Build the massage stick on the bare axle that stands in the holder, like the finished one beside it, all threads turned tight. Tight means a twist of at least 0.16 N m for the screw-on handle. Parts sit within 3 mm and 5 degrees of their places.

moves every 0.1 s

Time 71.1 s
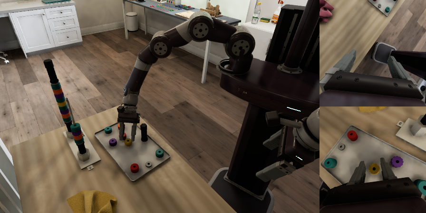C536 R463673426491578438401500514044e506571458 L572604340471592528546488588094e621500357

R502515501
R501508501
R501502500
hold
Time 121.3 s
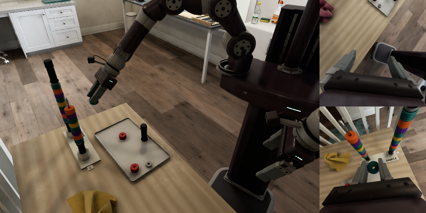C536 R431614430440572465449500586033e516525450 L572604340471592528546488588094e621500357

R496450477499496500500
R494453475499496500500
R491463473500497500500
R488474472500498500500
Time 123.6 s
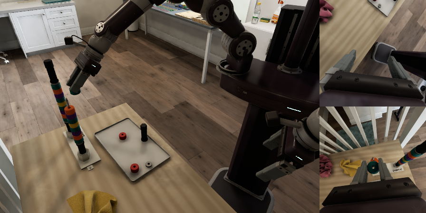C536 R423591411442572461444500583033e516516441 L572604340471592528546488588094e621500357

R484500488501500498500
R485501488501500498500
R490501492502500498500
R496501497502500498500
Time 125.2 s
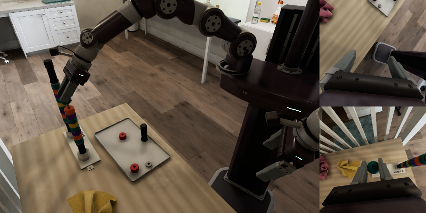C536 R415598406447577465444500583033e509527437 L572604340471592528546488588094e621500357

R502502500498500503500
R503507501496500505500
R505511503497500504500
R505513503499500503500
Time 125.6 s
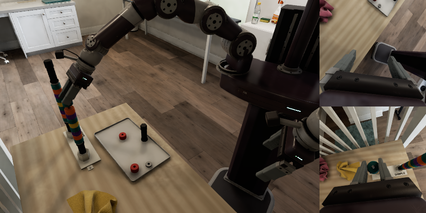C536 R416602407443572461444500583033e509527438 L572604340471592528546488588094e621500357

R504510502
R503505501500500500511
R502501500
hold
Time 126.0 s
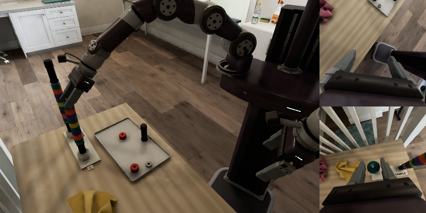C536 R416604407442572461444500583044e509528438 L572604340471592528546488588094e621500357

hold
hold
hold
R509503505
R517508510
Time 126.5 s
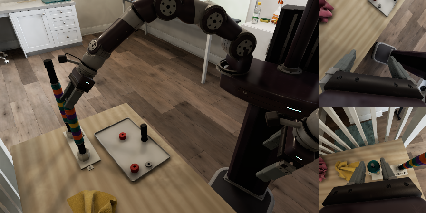C536 R417605407442572461444500583044e509528439 L572604340471592528546488588094e621500357

R527514517
R536520521500499500493
R541524514500493500500
R541526504500487500500
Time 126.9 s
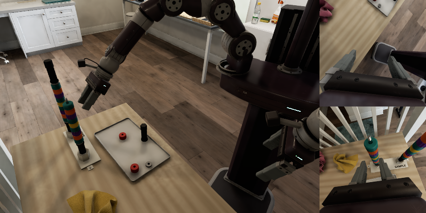C536 R430613414444572459441499581037e514526443 L572604340471592528546488588094e621500357

R537526495500483499500e501509506
R533525489500482499500e496510503
R532525487500481499500e494512502
R533524488501481499500
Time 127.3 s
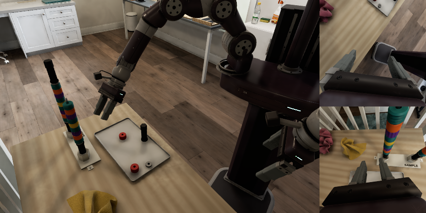C536 R445625411457573447422500563037e514531445 L572605340471592528546488588094e621500357

R533522489501481499500
R533522489500481499500
R533523489500481499500
R533523489500481499500
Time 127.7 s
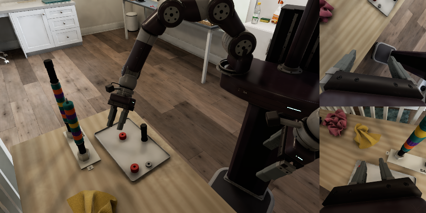C536 R458636406474574438408500539037e512537445 L572604340471592528546488588094e621500357

R532523489500481500500
R533523489501481500500
R533523490501482500500
R533522491501482500500
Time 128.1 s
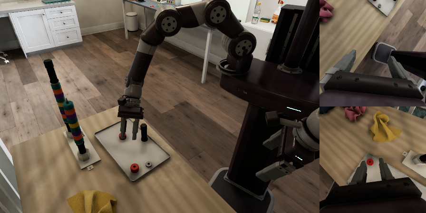C536 R472647401492575434401499511037e510544443 L572604340471592528546488588094e621500357

R532523491501481500500
R532524490501481500500
R531526491500482499500
R528526493500485500500
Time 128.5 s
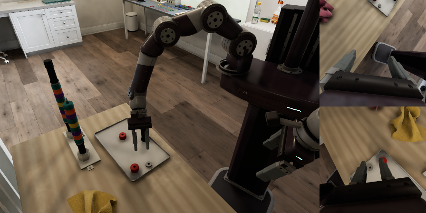C536 R483656398508576435401500487037e509553439 L572604340471592528546488588094e621500357

R520524496501490500500
R510519498501495500500
R504512499
R501505500
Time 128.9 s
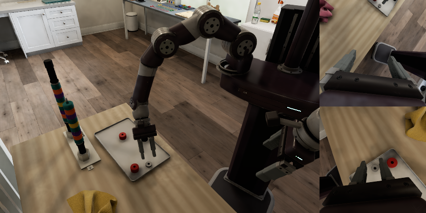C536 R490667396517576438404500474037e508560437 L572604340471592528546488588094e621500357

hold
hold
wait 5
R500499500
hold
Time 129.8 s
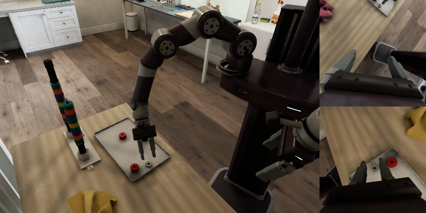C536 R490667396517576438403500474037e508561437 L572604340471592528546488588094e621500357

hold
hold
R502507500
R502515500
R502521500
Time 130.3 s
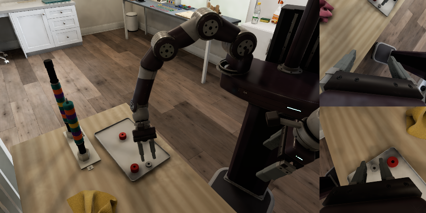C536 R490671396517576438403500474037e508564437 L572604340471592528546488588094e621500357

R501522500
R501517500
R501509501
R501503501
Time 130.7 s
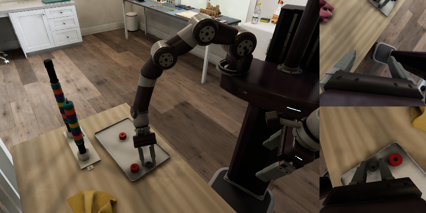C536 R490678396517576438404500474037e508572437 L572604340471592528546488588094e621500357

hold
hold
R501499500499500500463
hold
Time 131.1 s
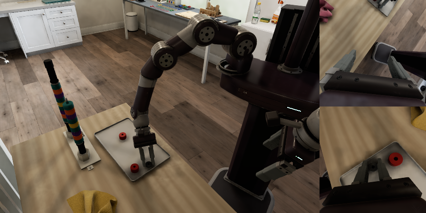C536 R490679396517576437403500474027e508572437 L572604340471592528546488588094e621500357

hold
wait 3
R501490500
R501479500
R498464501501502500500
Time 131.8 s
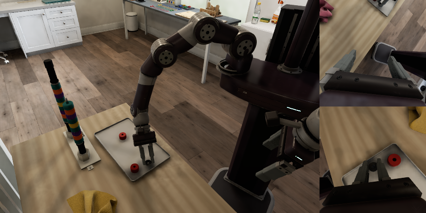C536 R489676396517576437403500474027e508568437 L572604340471592528546488588094e621500357

R493454502500504500500
R484453504500510500500
R475457505500515500500
R471460506500518500500
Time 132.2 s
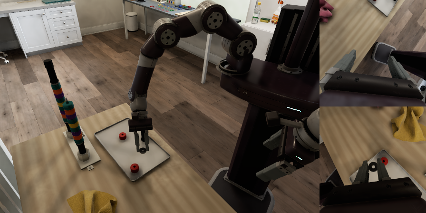C536 R483656397507576436401499488027e509551439 L572604340471592528546488588094e621500357

R471463507500519500500
R471463507500519500500
R470463507500519500500
R471464507500518500500
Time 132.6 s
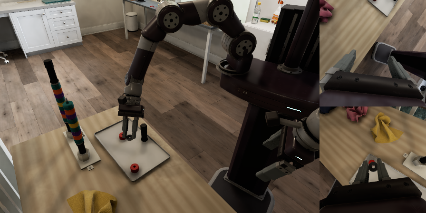C536 R470640400489576436401500517027e512538442 L572604340471592528546488588094e621500357

R471464508500518500500
R471464508500519500500
R471464508500519500500
R470463509500519501500
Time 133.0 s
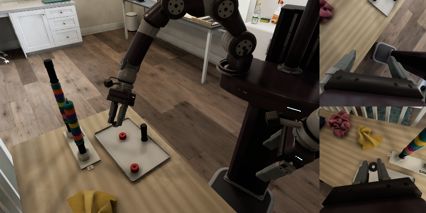C536 R457625404472576441410500544027e516527442 L572604340471592528546488588094e621500357

R471463509501519501500
R472464509501519500500
R472463509500519500500
R470464509500518500500
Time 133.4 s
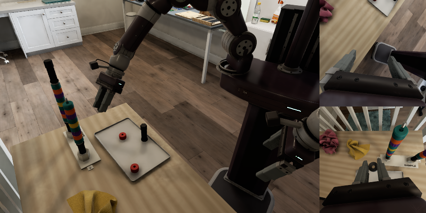C536 R444609408456576452426500567027e519518442 L572604340471592528546488588094e621500357

R468464509501518500500
R465469507501515501500
R463475504500511501500
R469484502
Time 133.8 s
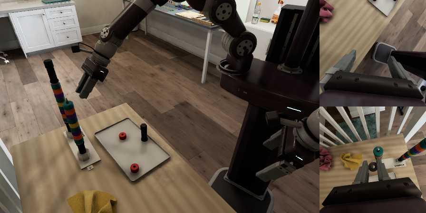C536 R429596411447576463442500582027e517515440 L572604340471592528546488588094e621500357

R479491501500503500500
R490496501
R496497500500500501500
hold
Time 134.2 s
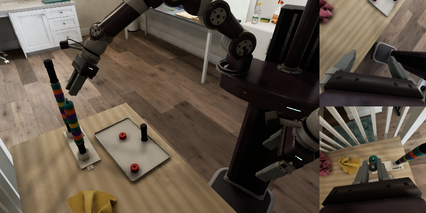C536 R422594411446576464444500583027e514518440 L572604340471592528546488588094e621500357

hold
hold
hold
hold
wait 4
